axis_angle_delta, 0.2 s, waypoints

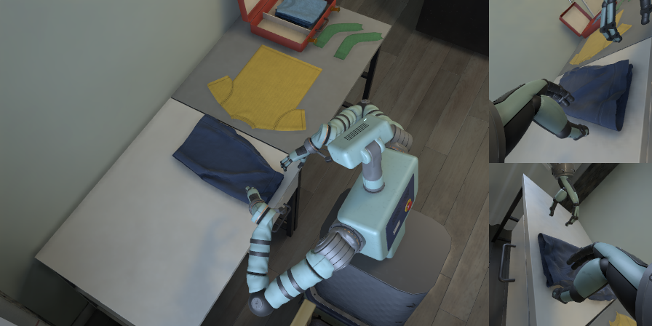R 413 -63 229, 15 17 -97, 67 70 23, 48, tips 12 9 104, 18 69 105, 3 69 105. L 468 137 231, 20 -16 -97, -78 57 -26, 49, tips 12 -9 105, 18 -70 105, 4 -70 105. Base. Camera -47 842 1955, 31 -41 -86, -85 -53 -6

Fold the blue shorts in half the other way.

right position: 1.4 0.9 -1.0; rotation: -0.08 -0.01 -1.00 8.5; gripper: 4.8; thumb: 0.0 0.0 0.0; index: 0.0 0.0 0.0; middle: 0.0 0.0 0.0
left position: -0.3 -1.2 -1.1; rotation: 0.10 0.18 0.98 5.1; gripper: 4.9; thumb: 0.0 0.0 0.0; index: 0.0 -0.1 0.0; middle: 0.0 0.0 0.0
base: 0.0 0.0 0.0
